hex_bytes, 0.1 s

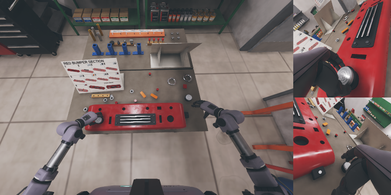R 390 733 175, -1 100 3, -57 -3 82, 96, tips 15 -12 123, 26 105 124, 5 106 125, -16 106 122, -40 102 103. L -376 784 119, -2 100 6, -63 3 -78, 47, tips 14 -16 124, 23 -79 125, 5 -79 126, -12 -43 56, -28 -40 51. Base. Head 0 69. Camera 875, 0 93 36, 100 0 0

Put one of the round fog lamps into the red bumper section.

80080080080080080000080080080080080080080080080080080080080080080080580283C800800800A92800800800800800800800800800800800800800800800800800800800800
